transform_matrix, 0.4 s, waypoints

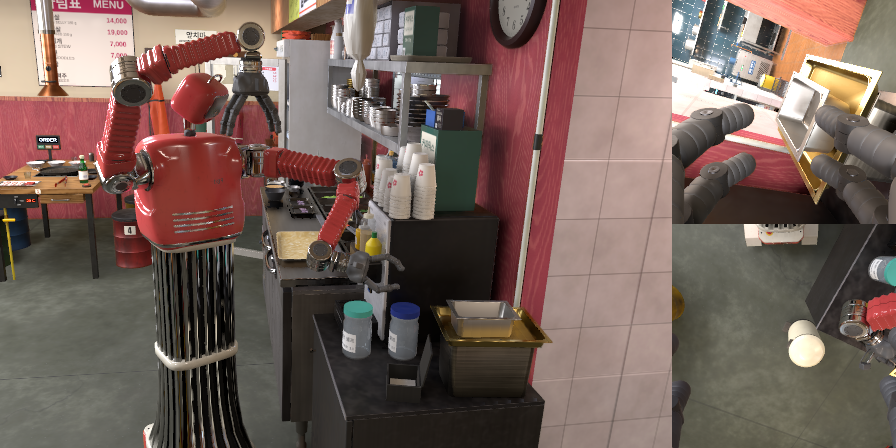R 400 11 797, 0 0 -100, 0 100 0, 126, tips 18 -74 147, 18 74 147, -18 74 147, -18 -74 147. L 639 356 377, 65 73 -21, 13 -39 -91, 37, tips 18 27 147, 18 -27 147, -18 -27 147, -18 27 147. Camera 1769 -745 983, -76 59 -28, 60 80 3
right matrix: -1.000 0.000 -0.001 0.400 0.000 1.000 0.001 0.011 0.001 0.001 -1.000 0.797; gripper: 0.126; thumb: 0.018 -0.074 0.147; index: 0.018 0.074 0.147; middle: -0.018 0.074 0.147; ring: -0.018 -0.074 0.147
left matrix: 0.744 0.131 0.655 0.639 -0.569 -0.387 0.725 0.356 0.349 -0.913 -0.214 0.377; gripper: 0.037; thumb: 0.018 0.027 0.147; index: 0.018 -0.027 0.147; middle: -0.018 -0.027 0.147; ring: -0.018 0.027 0.147

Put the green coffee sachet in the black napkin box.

right matrix: -1.000 0.000 0.001 0.400 0.000 1.000 0.001 0.012 -0.001 0.001 -1.000 0.797
left matrix: 0.670 0.385 0.635 0.575 -0.457 -0.461 0.761 0.377 0.586 -0.800 -0.133 0.526
